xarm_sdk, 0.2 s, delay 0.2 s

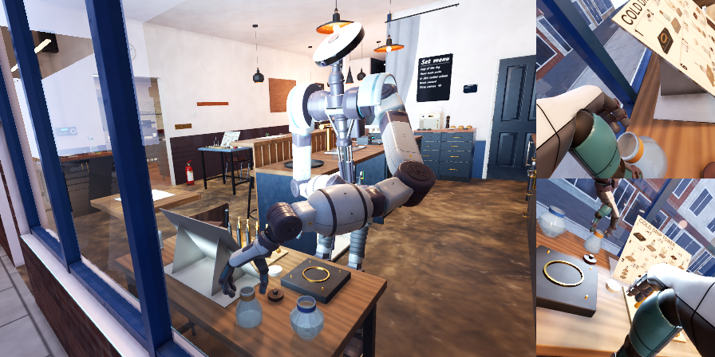R 342 31 820, 24 -9 -97, 91 -33 26, 119, tips 21 -14 152, 30 130 154, 6 130 155. L 797 93 831, 1 -2 -100, -64 77 -2, 69, tips 21 -13 153, 34 -102 155, 9 -102 154. Base. Camera 1310 658 1338, -73 -65 -22, -65 76 -6
right.set_servo_cartesian([341.5, 30.9, 819.9, 165.0, 0.2, 69.7])
right.set_gripper_position(850)
right.move_thumb(21.3, -13.6, 151.9)
right.move_index(29.9, 129.6, 153.6)
right.move_middle(5.8, 130.3, 154.5)
left.set_servo_cartesian([797.4, 92.8, 830.8, -178.8, -0.1, -140.5])
left.set_gripper_position(493)
left.move_thumb(21.3, -12.7, 153.5)
left.move_index(33.6, -102.0, 154.6)
left.move_middle(8.5, -102.2, 154.5)
base.move(0.0, 0.0, 0.0)

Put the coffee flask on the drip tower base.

right.set_servo_cartesian([341.8, 30.7, 820.0, 165.0, 0.2, 69.7])
right.move_thumb(21.2, -13.5, 151.9)
right.move_index(30.0, 129.5, 153.6)
right.move_middle(5.7, 130.2, 154.5)
left.set_servo_cartesian([797.5, 92.7, 819.1, -178.7, 0.0, -140.5])
left.set_gripper_position(438)
left.move_thumb(21.4, -16.7, 153.5)
left.move_index(33.6, -98.5, 154.6)
left.move_middle(9.0, -98.7, 154.5)
base.move(-0.1, 0.1, 0.0)
